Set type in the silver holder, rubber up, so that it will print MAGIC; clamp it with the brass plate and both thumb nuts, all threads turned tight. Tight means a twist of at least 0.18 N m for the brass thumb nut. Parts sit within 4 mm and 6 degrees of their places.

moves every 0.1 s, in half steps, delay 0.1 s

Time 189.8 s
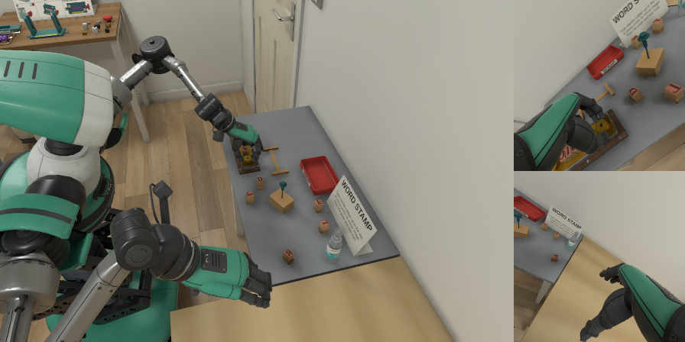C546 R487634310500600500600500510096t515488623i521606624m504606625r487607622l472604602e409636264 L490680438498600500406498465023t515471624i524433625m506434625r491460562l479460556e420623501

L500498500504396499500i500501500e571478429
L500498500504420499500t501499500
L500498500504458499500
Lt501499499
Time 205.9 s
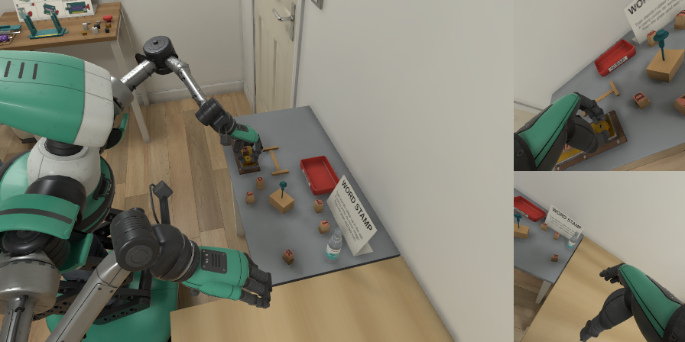C546 R487634310500600500600500510096t515488623i521606624m504606625r487607622l472604602e409636264 L491680438497600501401497489017t517469624i524439625m507437624r490460560l479460555e415626506

L499498502496602499500t499484495i499507498m499508497l500500498
L499498502496588499500t499490497i499505499m500505498r500500499
L501498503496552499500t500497499i500502499m501502499r500501501l500500501
L502498501498510499500t500501500i500499500m501500500
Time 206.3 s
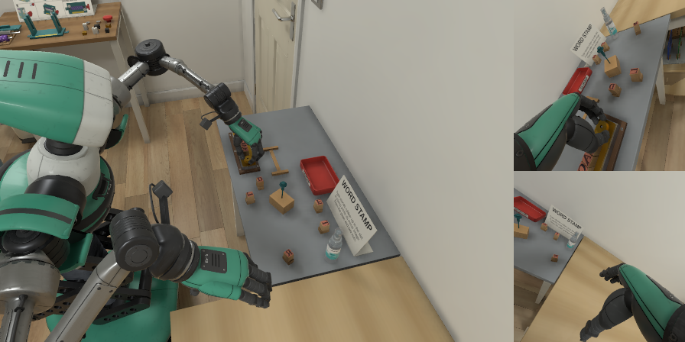C546 R487634310500600500600500510096t515488623i521606624m504606625r487607622l472604602e409636264 L491680438498600502416497554018t517470624i524438625m505437625r490459558l479460553e410630509

L500500500500462500500t500501500m500499500
L500500500503424499500t499501500i500498500m500498500
L499500502503400499500t500501500i500498500m500498500
L500498500503390499500m500498500e553472463
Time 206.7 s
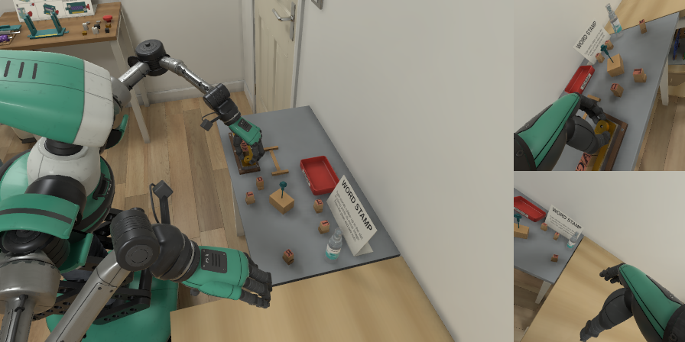C546 R487634310500600500600500510096t515488623i521606624m504606625r487607622l472604602e409636264 L491680438498600501402497522023t517472624i524436625m506435625r490460559l478460554e413627507

L500498500503386499500m500499500
L500500500503388499500e576470433
L501498498504396499500t500501500r500500501
L500498500504410499500
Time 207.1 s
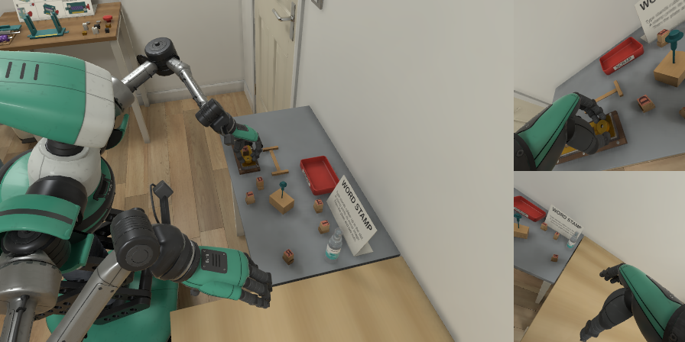C546 R487634310500600500600500510096t515488623i521606624m504606625r487607622l472604602e410636264 L491680438499600500418499443025t517473624i524435625m506433625r490460559l478460554e427622495

L498500499504448501500
L498500499502482501500t499500500i500499500r500500502l500500502
hold
Lr500500502l500501504
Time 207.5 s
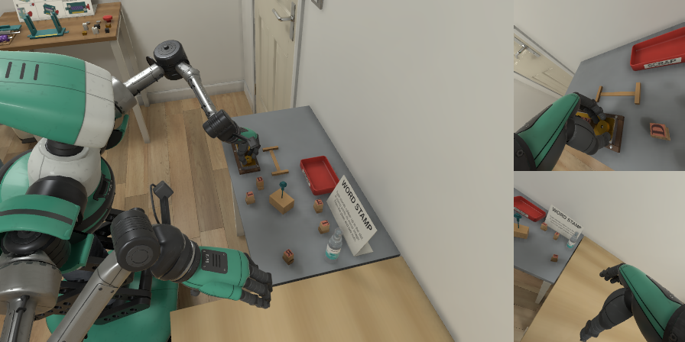C546 R487634310500600500600500510096t515488623i521606624m504606625r487607622l472604602e410636264 L491680438499600501440500420025t517474624i524434625m506433625r490460561l478460555e432622490

Lt499500500i500499500r500500502
Lt499500500i499500500r500500504l501500503
Lt499498500i499501500m500501500
L500500500500502500500t500492498i499504499m500503499r500499501
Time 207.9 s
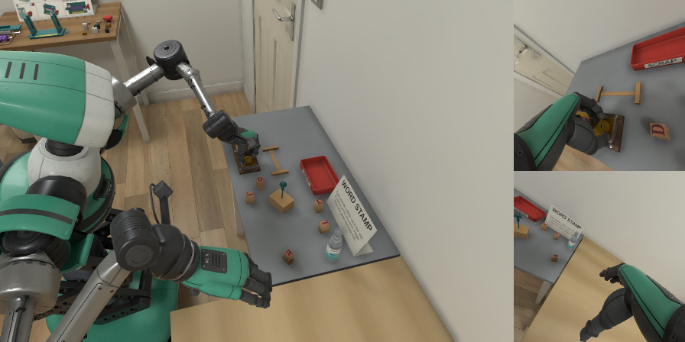C546 R487634310500600500600500510096t515488623i521606624m504606625r487607622l472604602e410636264 L491680438499600501440500420026t516474624i524434625m506433625r491460565l479461559e432622490

L498500499499526502500t499498500i500502500m500502500r500499501
L498500499499560502500t500495499e463502540
L500498500497590501500t501485496i499507498m500506498r499500498l500500498
L500498500497606501500t503474491i498513496m500512495e428518568
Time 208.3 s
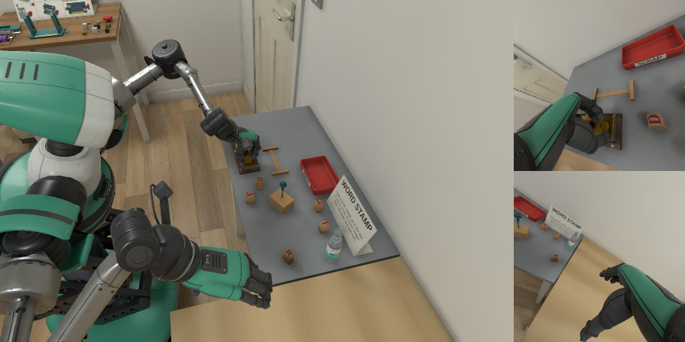C546 R487634310500600500600500510096t515488623i521606624m504606625r487607622l472604602e409636264 L491680438497600501419499441021t515471624i524435625m506435625r491459566l479461559e425623498

L499498502496610499500t502473489i498514495m500513494r500500497l500500497
L500498500496610499500t502474490m500513495r500500497e432524551
L500498500496606499500t501477491i499512496m499512495r500500497l501499498
L500496500496600499500t501478492m499511496r500500497l501499498
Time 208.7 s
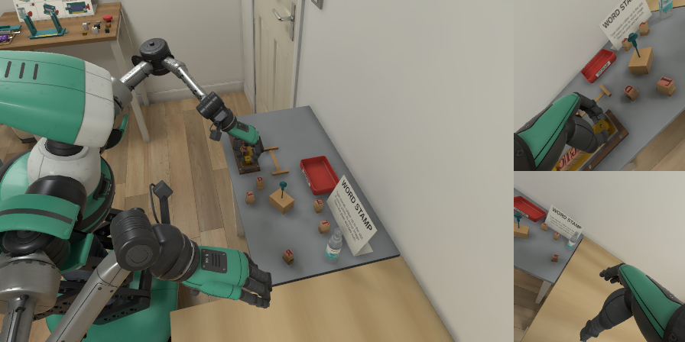C546 R487634310500600500600500510096t515488623i521606624m504606625r487607622l472604602e409636264 L491681438497600502402497517018t516469624i523437625m506436624r490460562l479460556e412628508

L501496498496574499500t501489497i499506499m500506498r500500499l500500499
L501496498498536499500t501500500i499500500m501500500r500500502l500501501
L500498500498488499500t500501500i499499500m501499500r500500502
L500498500500444500500t500501500i500498500m500498500
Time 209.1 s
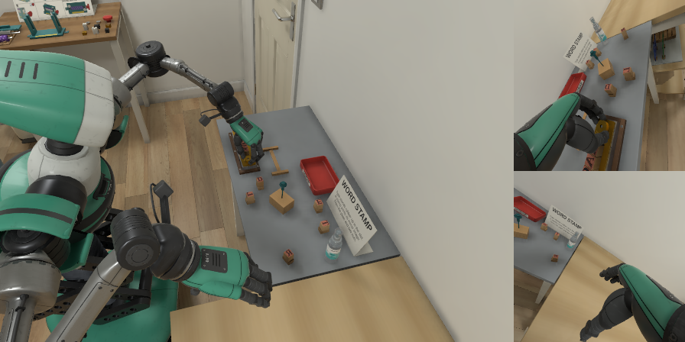C546 R487634310500600500600500510096t515488623i521606624m504606625r487607622l472604602e409636264 L491680438498600501417498556020t516471624i523436625m506435625r490460562l479460556e410630509

L498498499502414501500e520476486
L501500498503398499500
L501500498503390499500
L500500500503388499500e571466442
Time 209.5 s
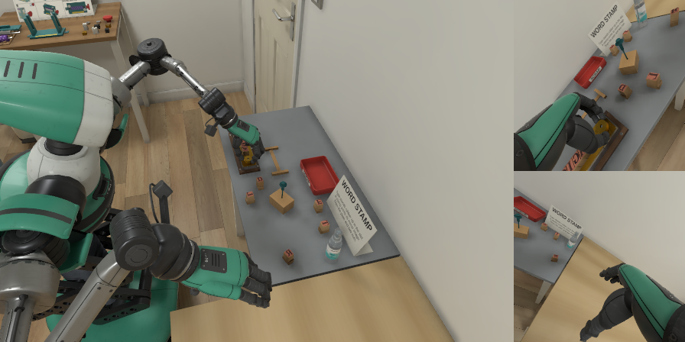C546 R487634310500600500600500510096t515488623i521606624m504606625r487607622l472604602e409636264 L491680438497600500400497495023t516471624i524434625m506433625r490460562l479461556e417625504

L502498501504390499500
L500498500504396499500i499501499
L498500499504420499500t499500500i500503500m500504500r500500504l500500503
L500498500504460499500t500490498i500504499m500504499r500500503
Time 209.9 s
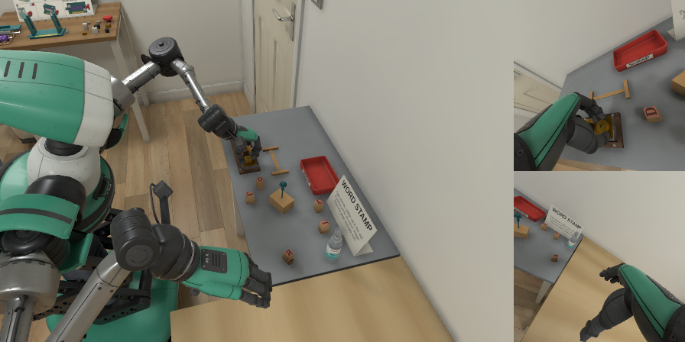C546 R487634310500600500600500510096t515488623i521606624m504606625r487607622l472604602e409636264 L491680438498600500432499427023t516472624i523434625m506434625r490460562l479461556e431622491

L499500502502506501500t501479494i499509498m500509497r500499499l500499500e498494499
L497500501499552502500t502479493i499509497r500500497l501500497e467496535
L497498501497584501500t502479493i499509497m500509496r500500497l501500497
L499500502498604499500t501480493i498510497m500510496r500500497l501499498
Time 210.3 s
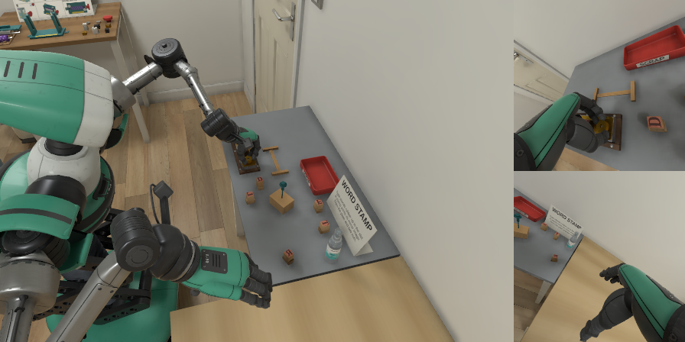C546 R487634310500600500600500510096t515488623i521606624m504606625r487607622l472604602e409636264 L491680438498600501421499438018t517469624i524436625m506435625r490460563l479460557e425622497

L499498502498610499500t500479493i498510497r500500497l500500498e425524565
L499498502498610499500l500500498
L500498500498608499500t499480494i499509498m500509497r500500497l500500498
L500498500496602499500t499482494i499508498m500508497l500499498
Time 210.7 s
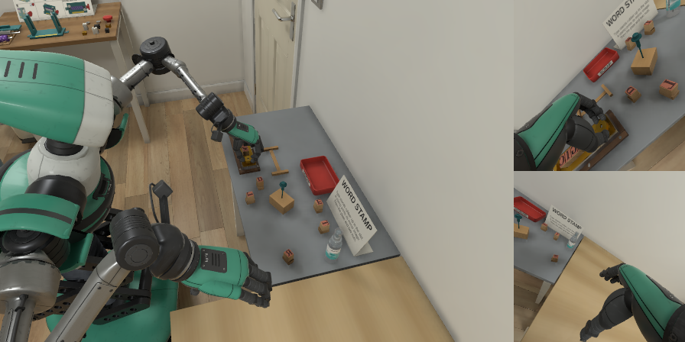C546 R487634310500600500600500510096t515488623i521606624m504606625r487607622l472604602e409636264 L491680438497600502401497513018t517468624i524437625m506436625r491460560l479460554e412628508

L500498500496584499500t500489497i499505499m500505498r500500499l500500499
L502498501496544499500t501498499i500500499m500501499r500500501l500500501e492506506
L502498501498498499500t501500500i500499500m500499500r500500502
L500498500500452500500t500501500i500498500m500498500
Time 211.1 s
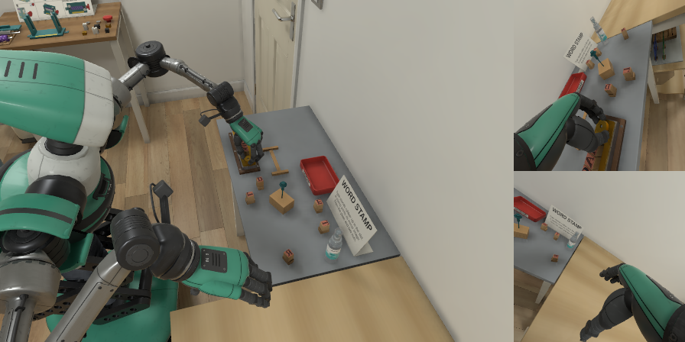C546 R487634310500600500600500510096t515488623i521606624m504606625r487607622l472604602e409636264 L491680438498600501417498556020t517471624i524436625m506435625r491460559l478460553e410630509

L498500499502418501500t500501500i500498500m500498500
L500500500503400499500e536472474
L501500498503394499500
L501498498503390499500
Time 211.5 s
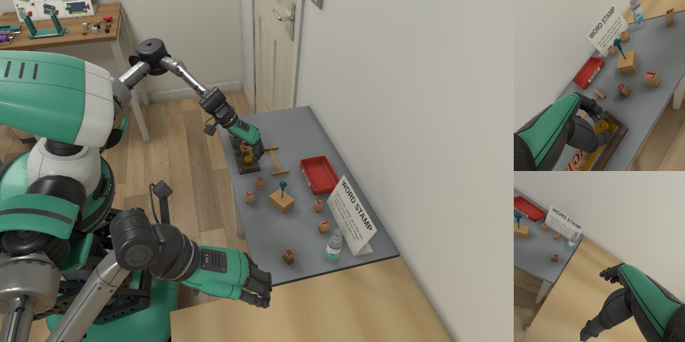C546 R487634310500600500600500510096t515488623i521606624m504606625r487607622l472604602e410636264 L491680438498600500400498499024t517472624i524434625m506433625r491460560l478460554e416625505

L500498500504390499500e576470431
L500500500504396499500t500501500m500501500r500500501l500500501
L500498500504414499500t498497500i499502501m500503501r499500506l500501506
L500502500504452501500i499503501m500504501
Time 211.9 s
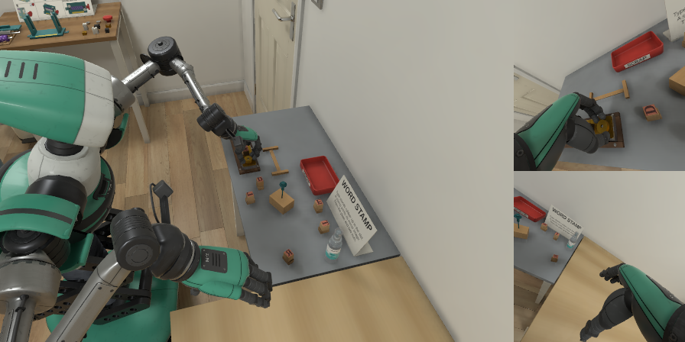C546 R487634310500600500600500510096t515488623i521606624m504606625r487607622l472604602e409636264 L491680438499600500429499429024t517472624i524434625m506433625r491460560l478460555e430621492

L500500500502496501500i499500500m500500501
L497500501499544502500t501487496i499505498m500504498r500499500l501500499e474496527
L497500501499580502500t503478493i499508497m500508496r500500497
L499500502498600499500t502482494i499507498m500507496l501500497
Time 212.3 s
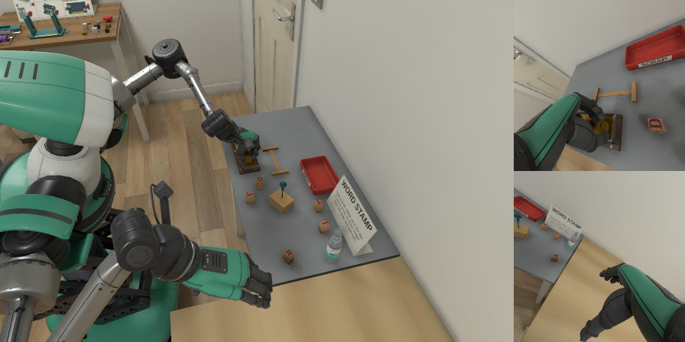C546 R487634310500600500600500510096t515488623i521606624m504606625r487607622l472604602e410636264 L491680438498600501423499436019t516469624i523435625m506435625r490459565l479461559e426621496

L500498500498610499500i499509498m500508497r500500497e424524569
L500498500497612501500t501484495i499508498r500500497l501500498
L500498500497608501500l501500498
L500498500496602499500t500485495r500500497l500500498
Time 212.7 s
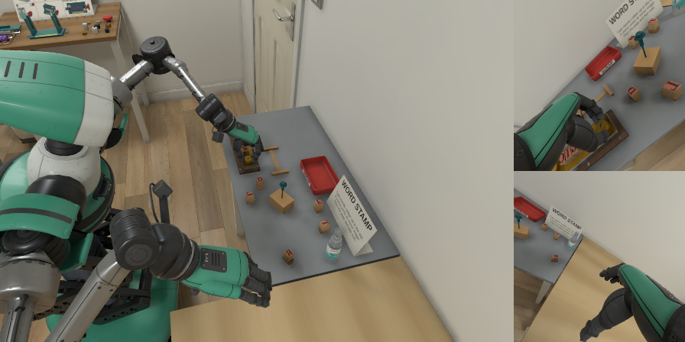C546 R487634310500600500600500510096t515488623i521606624m504606625r487607622l472604602e409636264 L491681438497600502400497509018t516468624i523436625m506436625r490460561l479461556e413627508

L501498498496588499500t500490497i499505498m500505498r500500498e478518516
L501498498496552499500t500497500i500501500m500501500r500500501l500500501
L501498498498510499500t501500500i500499500m500499500
L498498499500460500500t501500499i500498500m500498500
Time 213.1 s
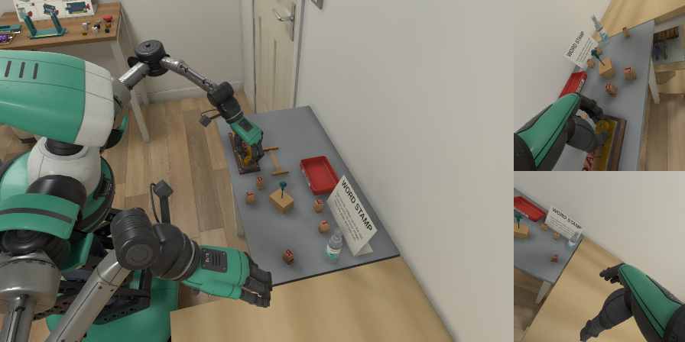C546 R487634310500600500600500510096t515488623i521606624m504606625r487607622l472604602e409636264 L491681438498600501417498556020t515471625i523436625m506436625r490460560l479461555e410630509

L498500499502422501500t501500499i500497500m500497500
L500500500503400499500t501500500
L502500501503390497500t500501500i500498500
L502498501505384498500i500500501e571472446
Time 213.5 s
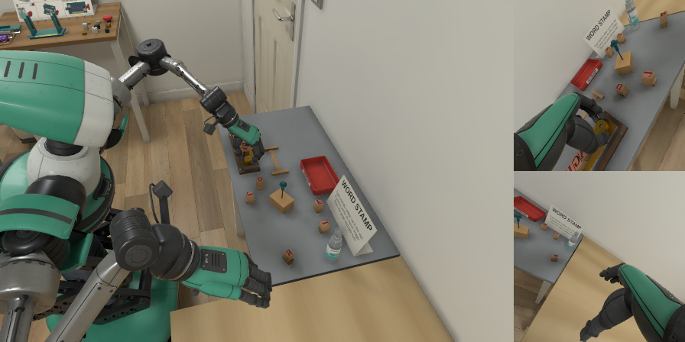C546 R487634310500600500600500510096t515488623i521606624m504606625r487607622l472604602e409636264 L491681438497600500400497503024t516471624i523433625m506432625r490460561l479461556e416626505

L502498501504386499500t500502500i500501500m500501500r500500502l500500501e579466430
L500498500504394499500t499502500i500501500l500500502
L500498500505410498500t499497500i500504499m500503500r500500504l500500504
L500498500505446498500t499497500i500502500m500501500l500500503
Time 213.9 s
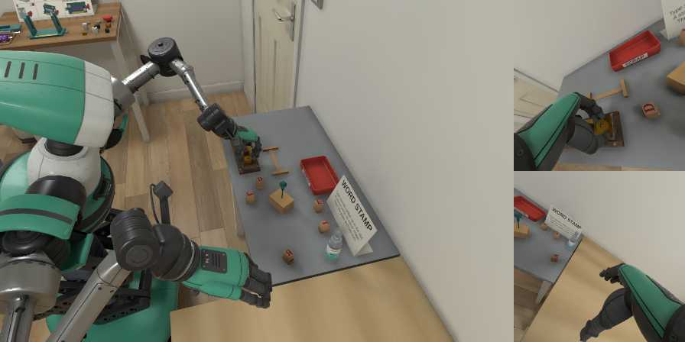C546 R487634310500600500600500510096t515488623i521606624m504606625r487607622l472604602e410636264 L491681438497600500428498431025t516473624i523433625m506433625r490460563l479461557e430622492

L499498502503490499500t501487497i499506499m500505498r500499500l501500500
L499498502500538500500t502478493i499511497m499510496r500500497l501500497e476500526
L499498502500576500500t503474490i498514496m499513495r500500497
L499498502498598499500t502477491i498512496m500511496r500500497l501500497e434512564
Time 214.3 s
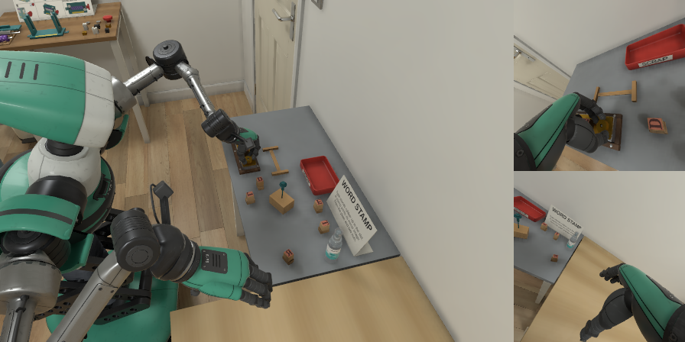C546 R487634310500600500600500510096t515488623i521606624m504606625r487607622l472604602e409636264 L491681438498600501424499434018t516468624i524436625m506435624r490460563l479461557e427623496

L499498502497608501500i498513496m500511496r500500497
L499498502498612499500t501479492i499512496m500510496l500500498
L500498500496610499500t500482494i499511497m500508497r500500497l500500498e438526544
L500498500496602499500t500484494i499509497l500500498
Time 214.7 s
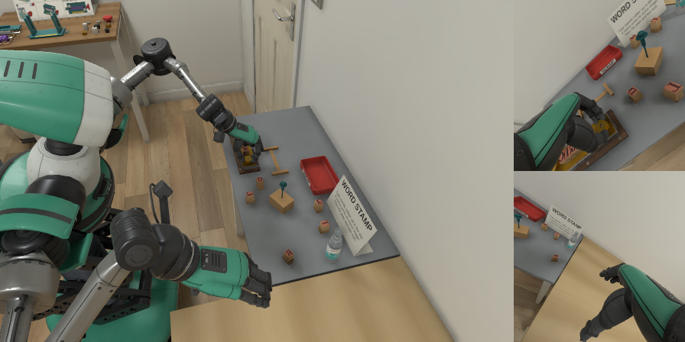C546 R487634310500600500600500510096t515488623i521606624m504606625r487607622l472604602e409636264 L491681438497600502400497508018t516468624i524436625m506436624r490460560l479461555e413628508

L500496500496590499500t500488496i499507498m500505498
L501496498498556499500t501496499i500502500m500502500r500500501l500500501
L501498498498514499500t501500500i500499500m500499500
L498498499501464498500t501500500i500498500
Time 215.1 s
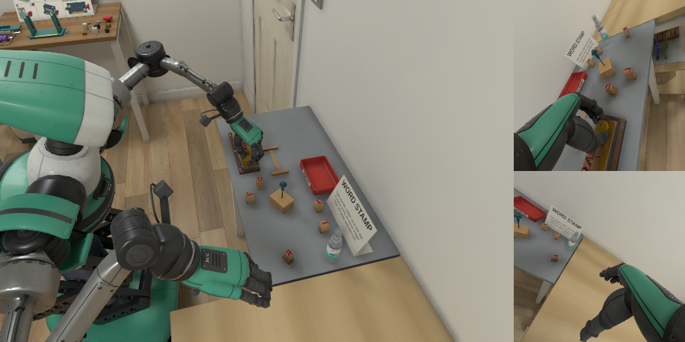C546 R487634310500600500600500510096t515488623i521606624m504606625r487607622l472604602e409636264 L491681438498600501417497556020t515471624i524437625m506436625r490460559l479460554e410630509

L498500499503426499500t501500500i500497500m500498500e509478492
L500498500503404499500m500498500
L502498501503394499500
L502500501503388499500e565472452
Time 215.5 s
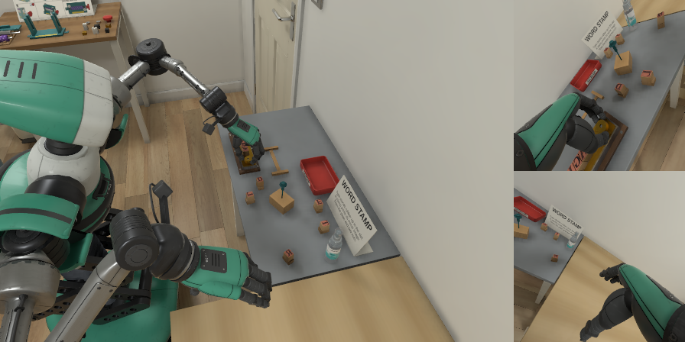C546 R487634310500600500600500510096t515488623i521606624m504606625r487607622l472604602e409636264 L491680438497600501400497505023t516471624i524434625m506433625r490460560l479460555e415626506

L502500501503388499500t500501500r500500501l500500501
L502498501505392498500m500501500e575478429
L500496500505404498500m500502500
L498496499504438499500
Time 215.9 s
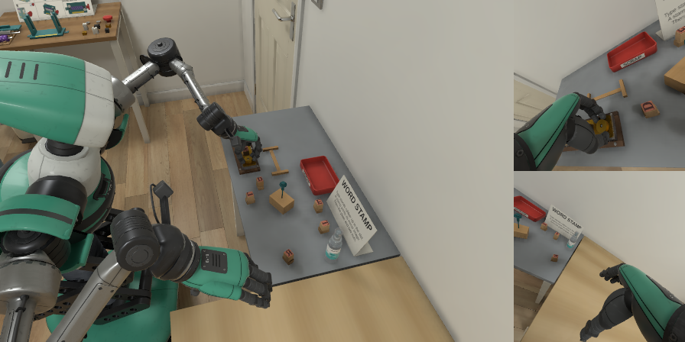C546 R487634310500600500600500510096t515488623i521606624m504606625r487607622l472604602e409636264 L491681438498600500426499433024t516472624i524434625m506433625r490460561l478460555e430622493

hold
hold
hold
L502498501t499499500i499502500m500502500r500500505l501501504
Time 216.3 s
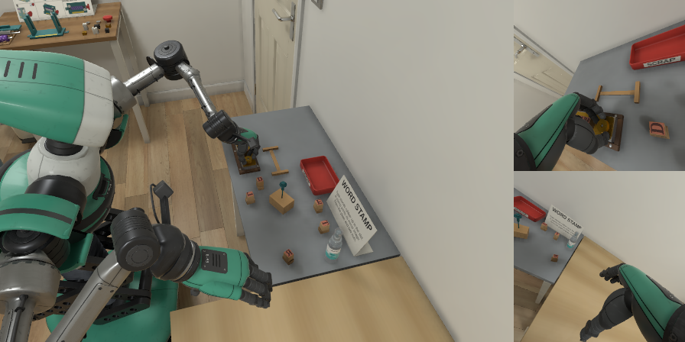C546 R487634310500600500600500510096t515488623i521606624m504606625r487607622l472604602e409636264 L491680438498600501440499420024t516472624i524434625m506434625r490460561l478460555e432622490

L504500501500506500500t500497500m500501500
L501500503500538500500t501487497i499507498m500505498r500499502l500500502e476498526
L499500502498574499500t502477492i498511497m500510496r500499498l500499498
L499498502498598499500t502475491i498511496m500511495l501500497e432512568
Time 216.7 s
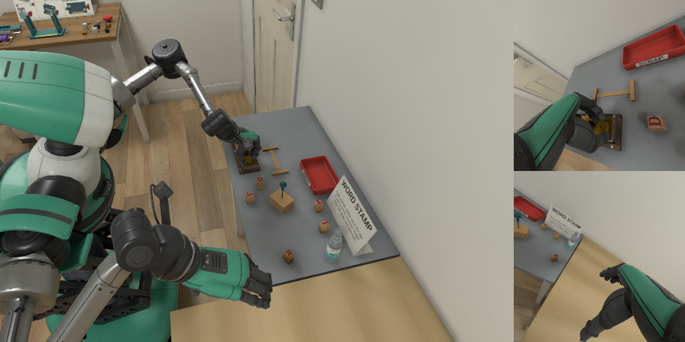C546 R487634310500600500600500510096t515488623i521606624m504606625r487607622l472604602e409636264 L491681438498600501420499440019t516470624i524437625m506436624r491459564l479461558e427622495

L499498502497608501500t501475491i498511497m500512496r499500497l501499497
L499498502497610501500t500477492m500511496r499500497
L499498502496610499500t499479492i499509497m500510496l500500498e436524546
L499498502496604499500t499481494i499508498m500508497r500499497l500500498
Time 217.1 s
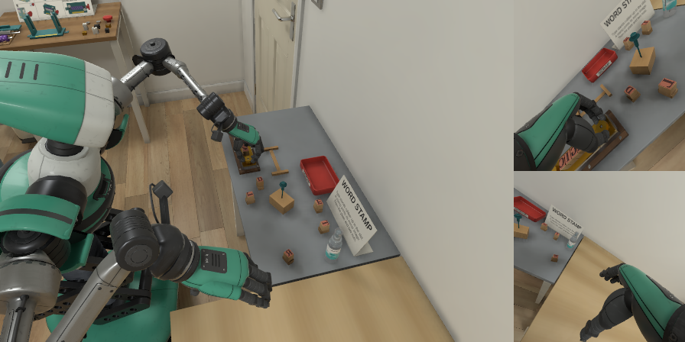C546 R487634310500600500600500510096t515488623i521606624m504606625r487607622l472604602e409636264 L491681438497600502401497515018t517469624i523437625m506436625r490459561l479460555e413627507

L499498502496594499500t499486496i499506498m500506498r500500498
L502498501496560499500t499495498i500502499m500503499r500499500l500499500
L502498501498518499500t500501500i499500500m500501500r500500502l500500501
L502498501500470500500t500501500i500499500m500499500
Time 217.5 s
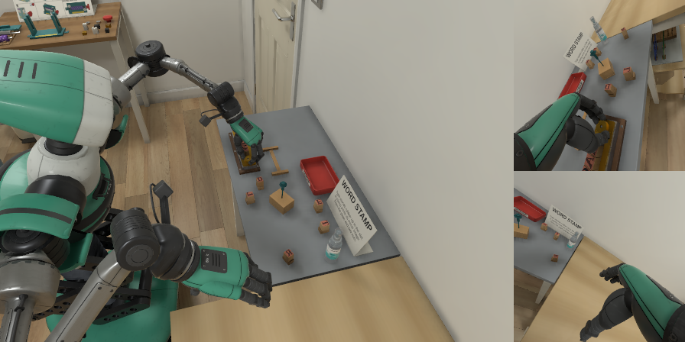C546 R487634310500600500600500510096t515488623i521606624m504606625r487607622l472604602e409636264 L491681438498600501417498556020t517471624i523436625m506436625r490459560l478460554e410630509

L500498500500430500500t500501500i500498500m500498500
L498500499501406498500i500498500m500498500e525476481
L500500500503396499500
L502498501503390499500
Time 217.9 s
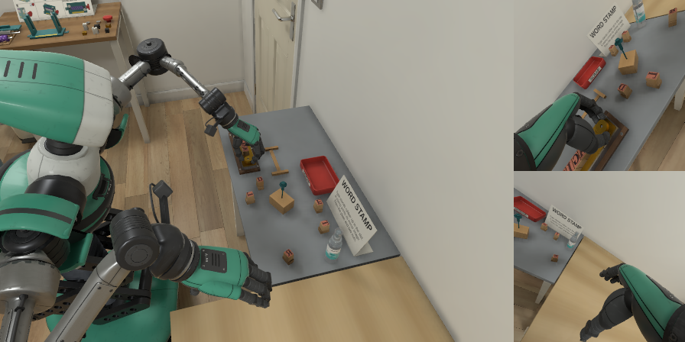C546 R487634310500600500600500510096t515488623i521606624m504606625r487607622l472604602e409636264 L491681438498600500400498497024t517472624i523434625m506434625r490459561l478460555e415626506

L500498500504388499500e575468437
L500500500504392499500
L501498498504402499500t498500500i501501500m500501500r500501505l501501505
L499500497504436501500t499498500i501500500e545492450
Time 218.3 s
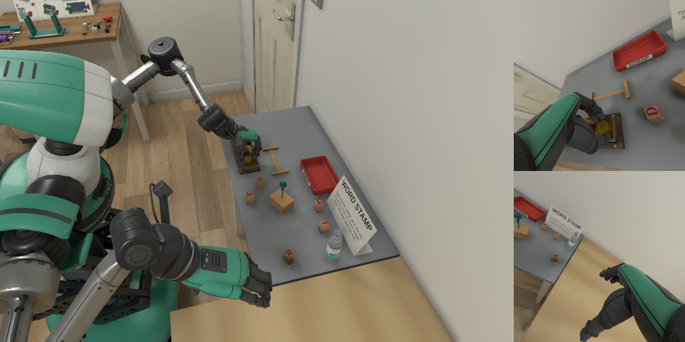C546 R487634310500600500600500510096t515488623i521606624m504606625r487607622l472604602e409636264 L491680438499600500431499428025t516473624i523434625m506434625r490460562l479461556e429622493

L500500500502478501500t500489498i500504499m500504499r500500503l500500503
L499500502500526500500t502478493i498510497m500509496r500499498l500499498
L497500501499566502500t503471489i498513496m499512495r500500497l501500497
L499500502499594502500t502474490i499510497r500500497l501499497e438510563
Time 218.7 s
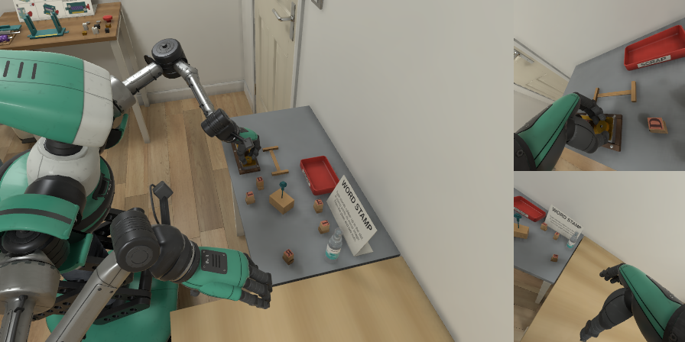C546 R487634310500600500600500510096t515488623i521606624m504606625r487607622l472604602e409636264 L491681438498600501423499437018t517469624i523437624m506437624r490459563l479460557e428622495

L499498502497608501500i499511497r500500497l501499498
L499498502498612499500t500476492r500500497l500500498
L500498500498612499500t499479493i498510497m501509497r500500497l500500498e434526549
L500498500496606499500t499481493i498508497m501508497l500500498
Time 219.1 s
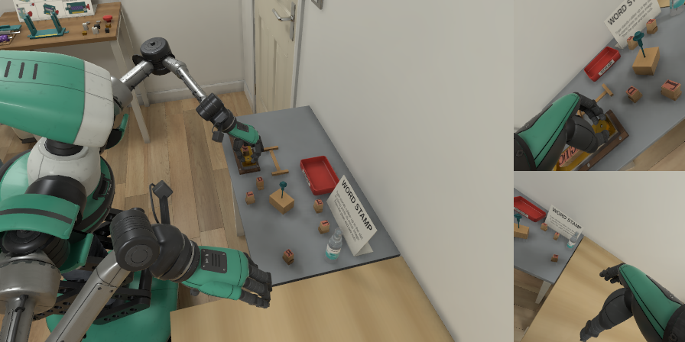C546 R487634310500600500600500510096t515488623i521606624m504606625r487607622l472604602e409636264 L491681438497600502401497511017t517469624i524437625m505437624r490460560l479460554e413626507

L502498501496598501500t499484495i499507498m501506498r500500498
L502498501496568499500t500493498i500503499m500503499r500500499
Lt501500500i501500500m499500500r500500501l500500501
L500498500500480500500t501500500i500499500m499499500
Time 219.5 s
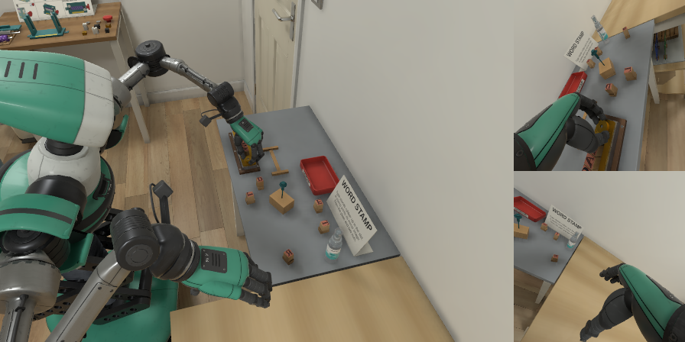C546 R487634310500600500600500510096t515488623i521606624m504606625r487607622l472604602e409636264 L491681438498600501417498556020t517471624i524437625m506436625r490460559l479460553e410630509

L500500500502436501500t500501500i500498500m499498500
L500500500503408499500i500498500m500498500
L500500500503394499500
L501498498503388499500i500499500e562470456
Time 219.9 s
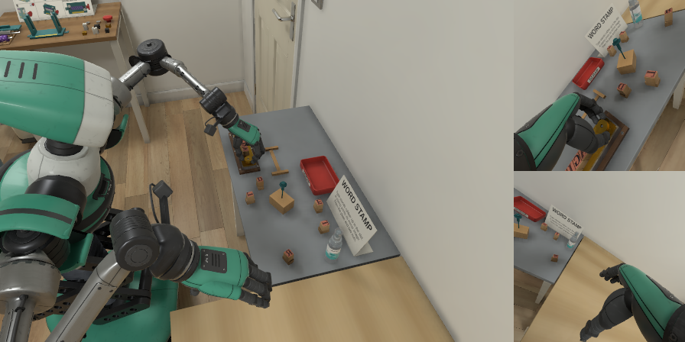C546 R487634310500600500600500510096t515488623i521606624m504606625r487607622l472604602e409636264 L491681438497600501400497500023t517472624i524434625m505434625r490460560l478460554e415627506

L501498498503386499500i499500500m500501500
L500498500504392499500
L500500500504400499500t498500500i500499501m501500501r500500505l501501505e569482428
L500500500504432499500t498498500r500500506
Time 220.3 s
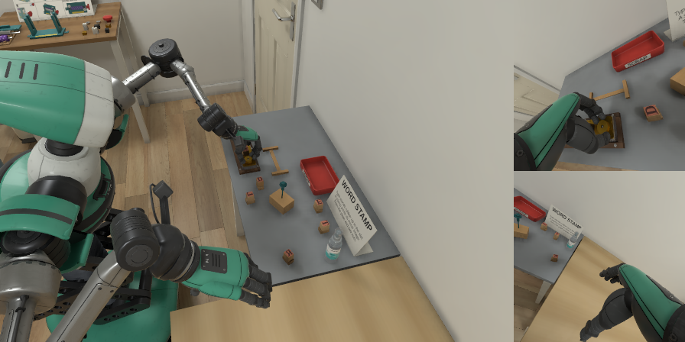C546 R487634310500600500600500510096t515488623i521606624m504606625r487607622l472604602e410636264 L491680438499600500430499428024t516473625i524434625m506435625r490460561l479460555e429622493

Lt499490497i500503499m501503499r500500504
L498498499499522502500t502479493i499509497m500508496r500499499l500500499
L497500501499564502500t503472490i498512496m499512495r500500497l500500497
L499500502499592502500i498510497e441512560
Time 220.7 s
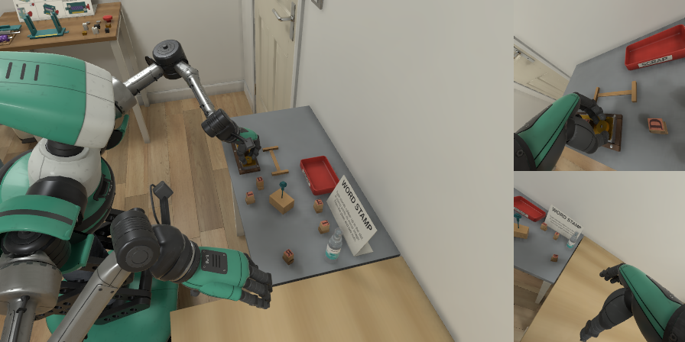C546 R487634310500600500600500510096t515488623i521606624m504606625r487607622l472604602e410637264 L491681438498600501424499435018t516469624i524436624m506436624r490459563l479461557e428623495

L501498503497608501500t502474490i498510497r500500497l501499498
L501498503498612499500t501475490r500500497l501499498e423526564
L499498502498612499500t501477491i499509497m500509496l501499498
L500498500498606499500t500478492i499508498r499500497l500500498
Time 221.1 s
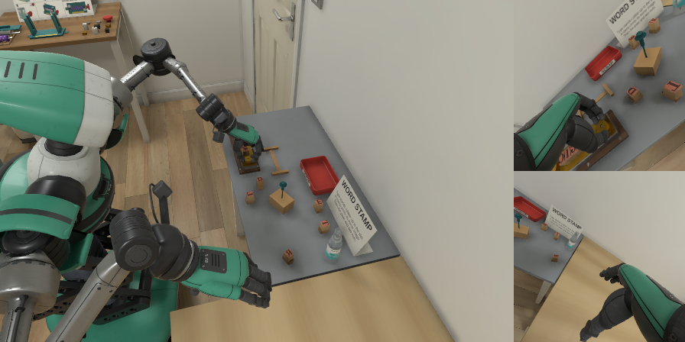C546 R487634310500600500600500510096t515488623i521606624m504606625r487607622l472604602e410636264 L491681438497600502400497509018t516469624i523436624m505436624r491460560l479460554e414627507

L502498501496600501500t500481494i499508498m500508497e467520522
L502496501496572499500t500491497i499504499m500504499r500500499
L502498501497532497500t500500499i500500499m500500501r501500501l500500501
L500498500498484499500t500501500i500499500m500499500
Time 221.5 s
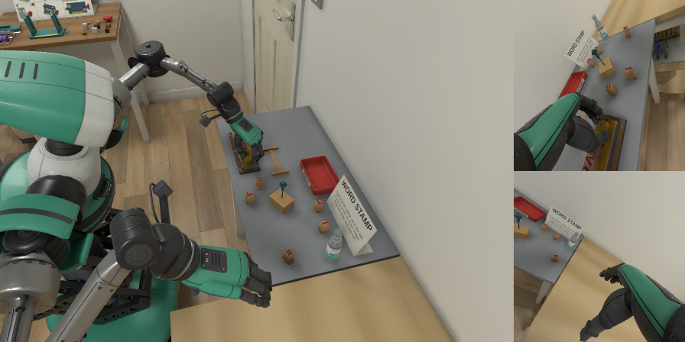C546 R487634310500600500600500510096t515488623i521606624m504606625r487607622l472604602e410636264 L491681438498600501417498556020t517470624i523436625m505436625r491460559l479460553e410630510

L500498500500442500500i500498500m500498500
L501500498503414499500t499500500r500500501e522476484
L501500498503398499500
L501498498503392499500
